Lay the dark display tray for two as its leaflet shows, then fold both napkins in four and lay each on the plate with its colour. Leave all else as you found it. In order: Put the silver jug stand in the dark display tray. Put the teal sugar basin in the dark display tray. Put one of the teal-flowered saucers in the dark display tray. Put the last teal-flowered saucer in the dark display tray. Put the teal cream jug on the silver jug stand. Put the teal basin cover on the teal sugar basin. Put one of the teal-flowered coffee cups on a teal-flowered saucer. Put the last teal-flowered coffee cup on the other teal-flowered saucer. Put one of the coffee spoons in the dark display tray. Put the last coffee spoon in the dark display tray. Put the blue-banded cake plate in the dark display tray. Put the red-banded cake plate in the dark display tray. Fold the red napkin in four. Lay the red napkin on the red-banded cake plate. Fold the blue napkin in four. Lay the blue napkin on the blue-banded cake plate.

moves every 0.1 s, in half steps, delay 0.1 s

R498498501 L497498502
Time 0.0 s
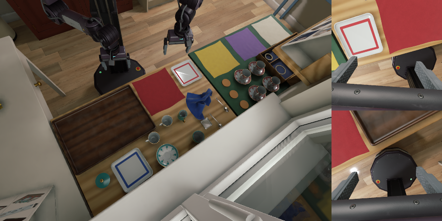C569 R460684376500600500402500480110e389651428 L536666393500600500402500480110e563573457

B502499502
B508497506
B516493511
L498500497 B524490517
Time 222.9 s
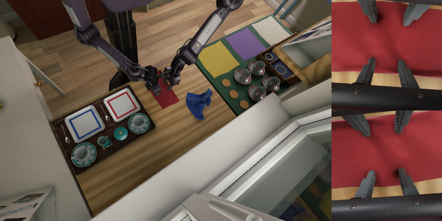C569 R513721363517598509548500412044e427653400 L530721373483598491452500588040e586610423

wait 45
R497502502500500500495 L498500501500500500496
hold
L500500500500500500496
hold
L498500501500500500497
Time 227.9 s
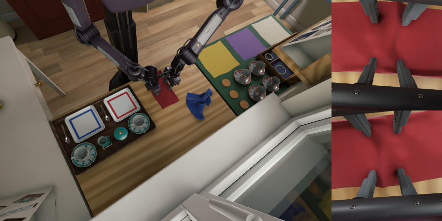C569 R513721363517598509548500412035e427653400 L530721373483598491452500588035e586610423

hold
R498502501500500500496 L498500501500500500497
hold
R498502501500500500497
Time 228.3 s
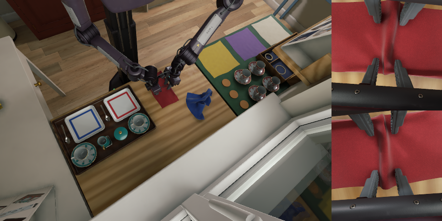C569 R513721363517598509548500412031e427653400 L530721373483598491452500588029e586610423

hold
R497502502500500500497 L498500501500500500497
hold
L498500501500500500497
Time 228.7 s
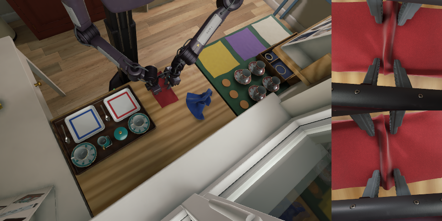C569 R513721363517598509548500412025e427653399 L531721373483598491452500588026e586610423

hold
R497502502500500500497 L498500501500500500497
R497502502500500500497
R498502501500500500497
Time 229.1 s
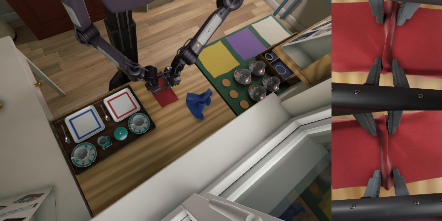C569 R513721363517598509548500412022e427653400 L530721373483598491452500588020e586610423

hold
R498502501500500500497 L498502501499500498497
hold
L498500501500500500497
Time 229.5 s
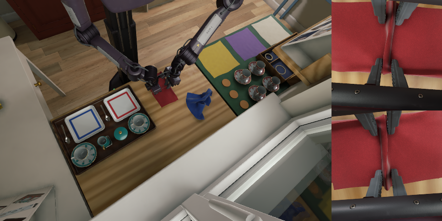C569 R513721363517598509548500412017e427653399 L530721373483598491452500588018e586610423

hold
hold
R498502501500500500496 L498500501500500500497
hold
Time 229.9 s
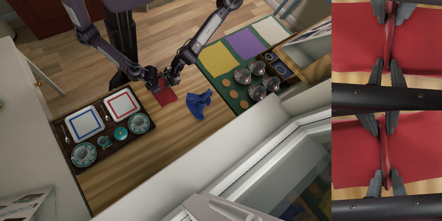C569 R513721363517598509548500412017e427653399 L530721373483598491452500588015e586610423

R497502502500500500496 L498500501500500500497
hold
R497502502500500500497
L498500501500500500497
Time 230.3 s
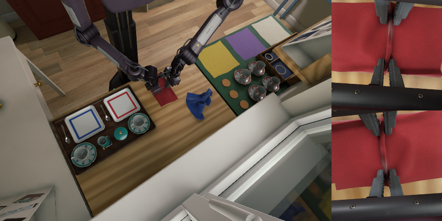C569 R513721363517598509548500412010e427653399 L530721373483598491452500588009e586610423

R497502499
R497502499500500500495
hold
hold
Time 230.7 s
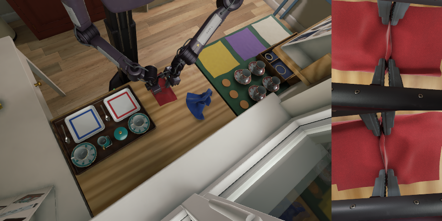C569 R513721363517598509548500412003e427653399 L530721373483598491452500588006e586610423

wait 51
Re504498507
Re507496519
Re507496524
Re506498522
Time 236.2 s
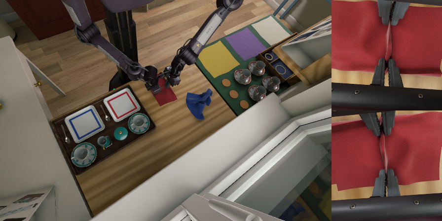C569 R513721363517598510548500412003e428652402 L530721373483598491452500588006e586610423

Re508498521
Re510498520
R497500502e509496515
R497494502e505498509 L500494500
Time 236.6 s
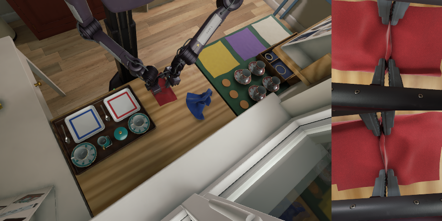C569 R513721363517598510548500412003e429651407 L530721373483598491452500588006e586610423

R497488499 L500488500
R497478499 L498478501
R497472502 L497470502
R497470502 L498468501
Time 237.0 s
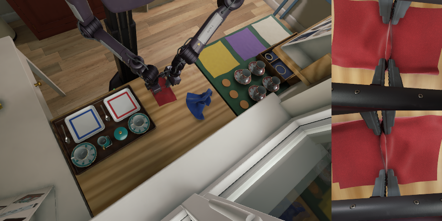C569 R513718363517598509548500412003e429651409 L530718373483598491452500588006e586609423

R498468501 L498470501
R500468500 L499470503
R498470501 L498468501
R498468501 L498468501
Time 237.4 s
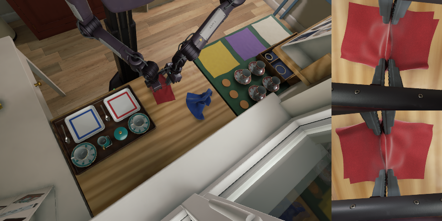C569 R513711363517598509548500412003e429651410 L531712373483598491452500588006e588606424

R498468501 L498468501
R497466499500498500500 L498466501500498500500e506480499
R499462498500496500500 L498462501500496500500
R499458498500494500500 L498460504500496500500
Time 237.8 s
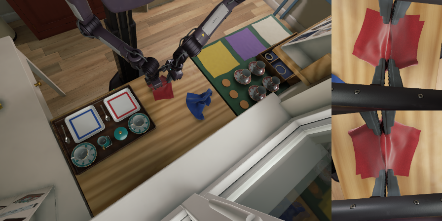C569 R513704363517598509548500413003e429651410 L531704373483598491451500587006e590602425

R499456498 L497456502500496500500
R498456501501496502500 L497456502500494500500
R500456500501494502500 L497456502500494500495
R499460498500494500500e509504492 L497460502
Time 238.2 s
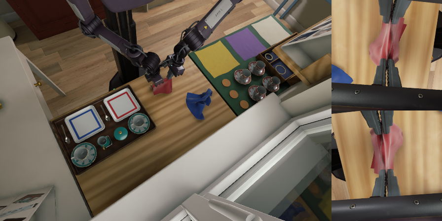C569 R513695363516598510552500414003e431650410 L530695373483598490448500585003e592598427

R497464499500496500500 L497464502502496499500
R498472501500496500500 L497472502
R500480500 L497482502500498500500
L498490501
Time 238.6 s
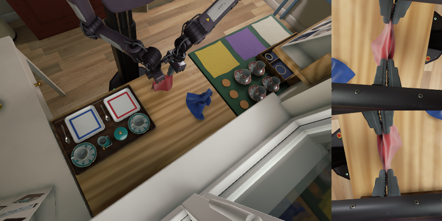C569 R513687362516598511555500416003e432651409 L530687373484598490446500584002e593595427

hold
hold
hold
hold
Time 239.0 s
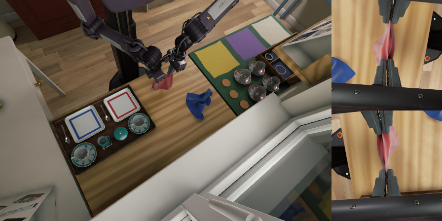C569 R513686362516598511555500416003e433651409 L530686374484598490445500584002e593595427

hold
hold
hold
hold
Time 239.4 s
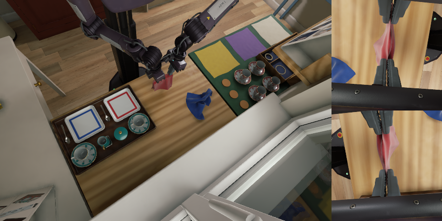C569 R513686362516598511555500416003e433651409 L530686373484598490445500584002e593595427

hold
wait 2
B501496500
B503486500
B505474501
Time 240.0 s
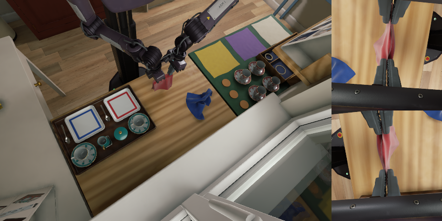C569 R513686362516598511555500416003e433651409 L530686373484598490445500584002e593595427

B508462501
B510452500
B511445500
B512441501
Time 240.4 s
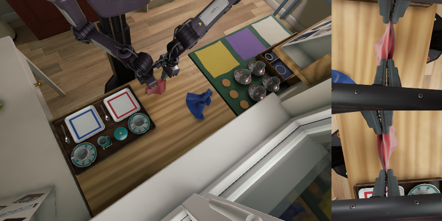C569 R502686351516598511555500417003e421651398 L519686362484598489445500584002e582595415

B513439501
R500498504 B512440501
B511444501
B510449500
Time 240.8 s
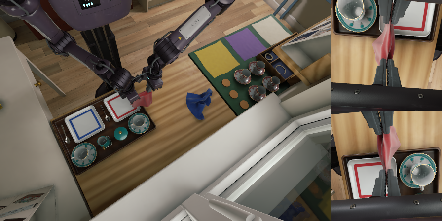C569 R483687332516598511555500417003e402651379 L500686343484598490445500583002e563595398

B509457500
B507468500
B504480501
hold
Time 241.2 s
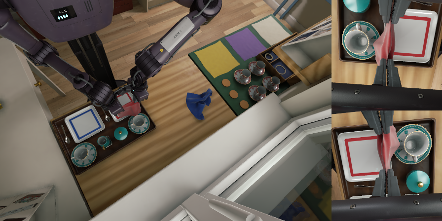C569 R468686318516598511555500417003e388651365 L485686329484598490445500583002e549595384

hold
hold
hold
hold
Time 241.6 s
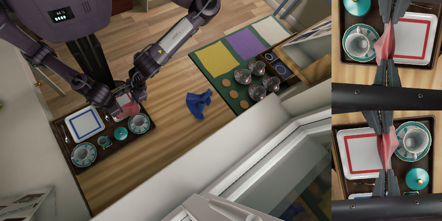C569 R468686318516598511556500417003e387651364 L485686329484598489445500583002e548595383

hold
hold
hold
hold
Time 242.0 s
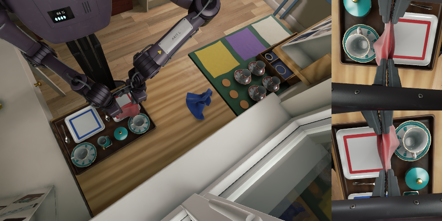C569 R467686317516598511555500417003e387651364 L484686328484598490445500583002e547595383

hold
hold
R496504500 L496504500
R494510501 L494510501
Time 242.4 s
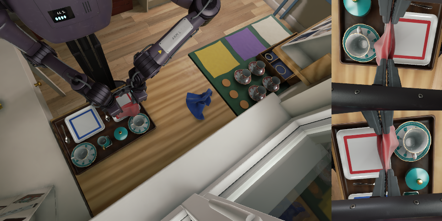C569 R468686317516598511555500417003e387651364 L485686329484598489445500583002e547595383

R492516502 L492516502
R491518505 L491518505
R489518509496502498500 L489518509496502498500
R488516515492502495500 L488516515492502495500
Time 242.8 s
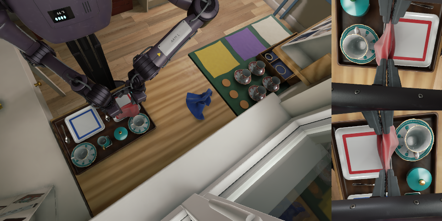C569 R467690318516598511555500417003e385651364 L484690329484598490445500583002e547597382

R485514518491500494500 L485516521492500495500
R483516522491500494500 L483514522491498494500
R484516524490500492500 L483516522489500493500
R485518521490500492500 L483518522489500493500
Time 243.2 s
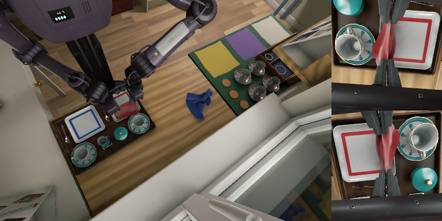C569 R464693321519598505555493416003e376650365 L481693333488598484445507583002e546600384

R485520521489500493500 L485520521489500493500
R485522521488500491500 L485522521488500491500
R485524521488500491500 L485522521488500491500
R486522523488500491500 L483524522486500492500
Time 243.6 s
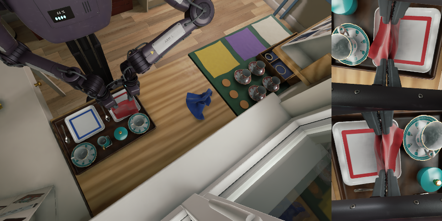C569 R461698326525597496554483418003e362648359 L478698337493597475446517582002e546604387

R486522523487498490500 L484524524486500492500e495514508
R486524523487498490500 L486522523485500491500
R486524523488500491500 L485522521487500490500
R485524521488500491500 L483524522488500491500
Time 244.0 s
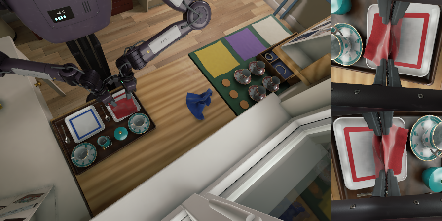C569 R458703331532594487553471420003e351644342 L475703342500594465448529580002e545607389

R484524524488500491500 L485524521486500492500
R484524524488500491500 L486522523486500492500
R485524521486500492500 L486522523486500492500
R485524521486500492500 L484522519486500492500e468526463
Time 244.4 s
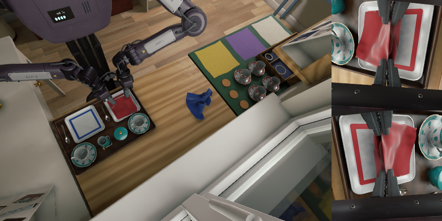C569 R455709336538590478550460423003e350642330 L471709347505590457450540577002e542609382

R486520520489500493500 L484520517489500493500e475562525
R488516519489500493500 L489518521490498495500e479574553
R490514518490500495500 L494514518490498495500e473562540
R493510511492500495500 L497512511491500494500e474544523
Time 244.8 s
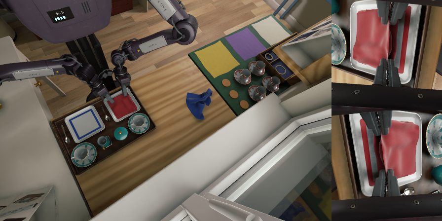C569 R452714339543585470548451427003e351642330 L468714350510586450452549573002e536619383

R496506505496500498500 L496508505493500497500e481526512
hold
R498500501
hold
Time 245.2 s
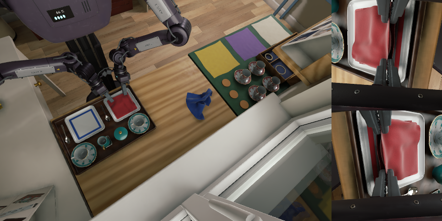C569 R451715341545583467547447429003e351643331 L468715352512583446454553571002e532625386

R499500503500500500512 L498498501500500500513
R498500504 L497498502
R496498505500500500513 L496498505500500500514e499506510
R495498508 L495500508e498510515
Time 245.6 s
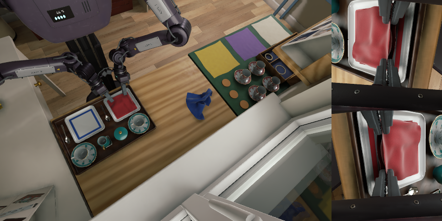C569 R451715341544583467547447429003e351643332 L468715352512583446454553571002e532625385

R495498508 L495498508e497510514
R497498507 L496498505e498506508
hold
hold
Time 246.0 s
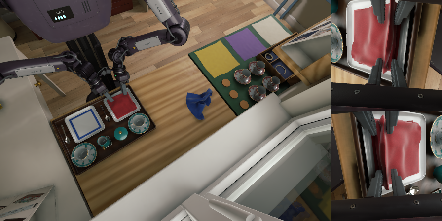C569 R450715342544583467547447429016e351643332 L467715353512583446454553571016e531627388

R498500501
R495494503 L499494506
R491488505 L497486511
R489482509 L497480514e499504506
R487476510500500500503 L495478515500500500503e496510517
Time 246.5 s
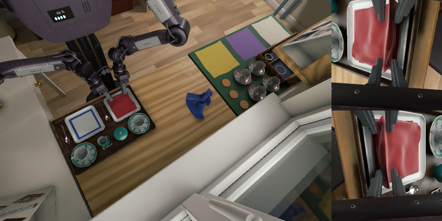C569 R449714343544583467547447429016e351643332 L467714354512583446453553571016e531627387

R486474508 L496476517e496510517
R488476507 L498476513e497508514
R488474503504500502500 L503474512504500502500e514494527
R489466497509500506506 L508468509510498505500e538474550
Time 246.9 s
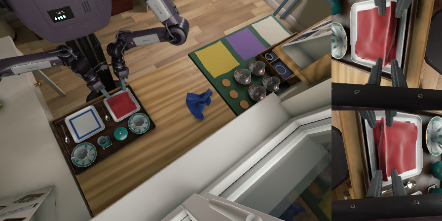C569 R447709344544584468547448429016e349642332 L466709357512583446453553571019e531629391

R489462490512500509500 L511464507515498509500e550458575
R491464489515500509500 L513462506516500511500e550450596
R490464487516502511500 L512460504515500512504e538452615
R489466490515500509500 L509464504512500512500e518462613
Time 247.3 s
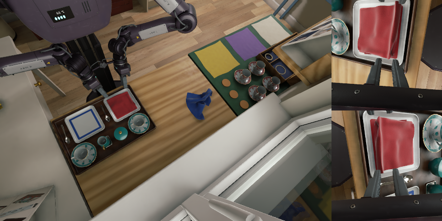C569 R445701343539589475550457425022e346639329 L469701358507589455450542576019e540621406

R491470494511500507500 L510470505510502508500e503472597
R491474494511500507500 L505474504510502508500
R493476493510500505503 L508476505511502507500
R491480494509500506500 L510478505509502504500
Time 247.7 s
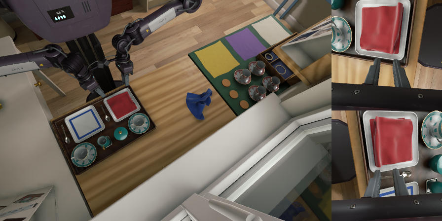C569 R443695340533593485552468421022e341636328 L471695359501593463447532579023e542615426

R494482494508500505500 L510484505507500503500
R496488498 L505490504506500501500e488516512
L501498506503500501500e491508508
hold
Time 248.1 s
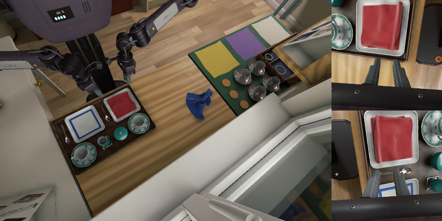C569 R442691339530595490553474419025e337635337 L473691360498595468447526581023e539616432

hold
hold
hold
L498498501 B500502500
B500508501
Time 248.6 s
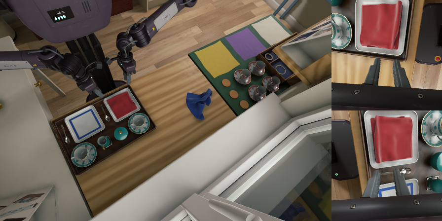C569 R442691339530595489553474419025e337635337 L473691360498595468447526581023e539616432

B500517503
B501526504
B501535506
B501543507
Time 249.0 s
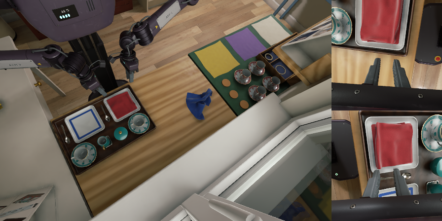C569 R447691342531595490554474420025e343635340 L478691363498595468446526580023e545616437

B501550508
B501554508
B500558509
B500560510
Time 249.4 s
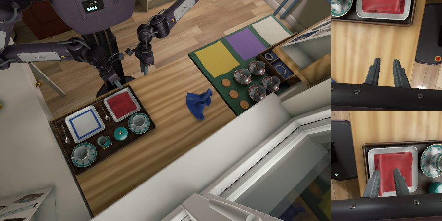C569 R467691354531595490555474421025e363635349 L498691376499595468444526579023e561616451

B501561510
B501560510
B501558509
B501554509
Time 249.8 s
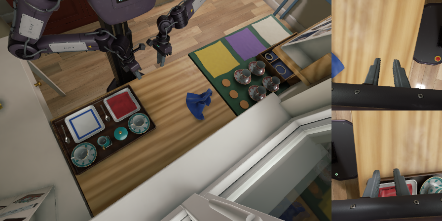C569 R490691371531595491558474423025e386635362 L521691393500595468442526577023e582616469

B501549508
B501542507
B501534505
B500526504
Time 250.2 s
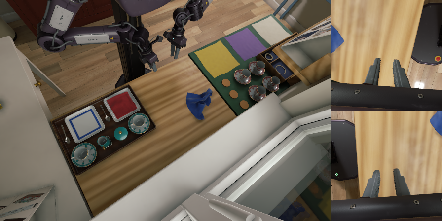C569 R510691384531595492560474424025e405635373 L539691408500595468440526576023e598616485

B500517503
B500508502
hold
L496500498
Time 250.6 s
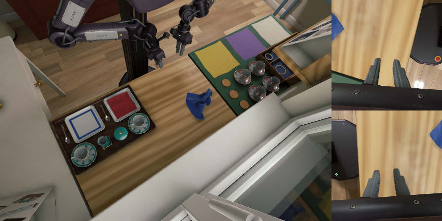C569 R517691390531595492561474425025e412635377 L546691413501595468439526575023e604617491

hold
hold
hold
hold
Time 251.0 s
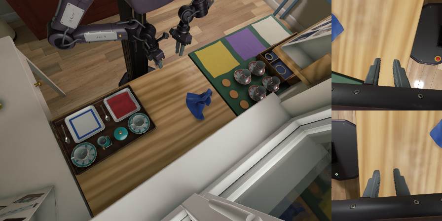C569 R516691389531595492560474425025e412635377 L545691412501595468439526575023e604616491

hold
hold
R506500491500502500500 L499500494500498500500
R516500481503506501500 L503502486503496501500
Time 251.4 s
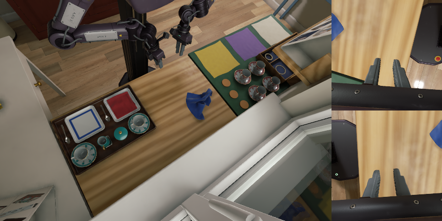C569 R516691389531595492560474425025e412635377 L546691413501595468439526575023e604616491

R528500466506512501500 L510502475506492501500
R538502451504516502500 L514502466507486503500
R551504434507520503500 L519506455508482502500
R561504423509522504500 L523506446511480503503e474556412
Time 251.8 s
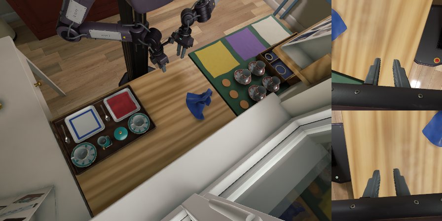C569 R522691382529595493554477419025e417640393 L548691407501596471434523572023e599626486

R561504423509524504500 L522504444512480504500e514512386
R561504423507524503500 L523506446511480503500e545472378
R562504422507524503500 L525506445511478503500e546456387
R563502419508526502503 L525504445511478503500e529458402
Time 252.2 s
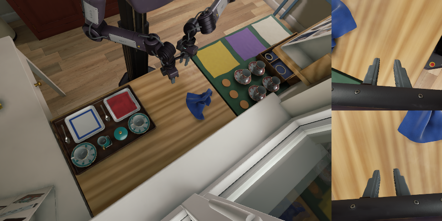C569 R536693365525597494540484410025e440650403 L553693395502598479424515563026e601629464

R563500419509526504500 L522502444512478504500e515462413
R564502421508524505500 L521502443512478504500e505468424
R566502420507526503500 L521502443511480503500e501468429
R562502422508526502503 L520504445511480503500e500464432
